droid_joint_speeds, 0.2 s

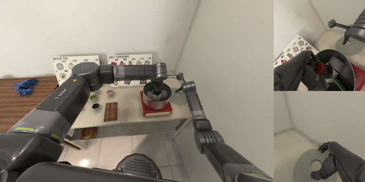R joints 37 13 -13 69 -7 -67 78, 659 -302 87, 39 24 -89, 51 -86 -1, 76, tips 15 1 125, 24 92 126, 6 92 126, -10 40 66, -22 39 60. L joints 87 6 -93 81 52 -75 76, 536 -80 215, 0 -1 -100, -99 11 0, 29, tips 16 -17 107, 16 -77 108, 6 -44 74, -10 -40 65, -22 -40 58. Torso joints 388. Base. Head 7 47. Camera 73 9 660, 68 8 -73, 12 -99 0

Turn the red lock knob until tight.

[0.00, 0.00, 0.00, -0.01, 0.00, 0.01, 0.00, 0.21, 0.000, 0.000, 0.000, 0.000, 0.000, 0.000, 0.000, 0.000, 0.000, 0.000, 0.000, 0.000, 0.000, 0.000, 0.000, -0.10, -0.65, 0.10, -0.74, -0.10, -1.20, 1.50, 0.70, 0.000, 0.000, 0.000, 0.000, 0.000, 0.000, 0.000, 0.000, 0.000, 0.000, 0.000, 0.000, -0.001, 0.000, 0.007, 0.003, 0.000, 0.000, 0.00, 0.00, 0.00]
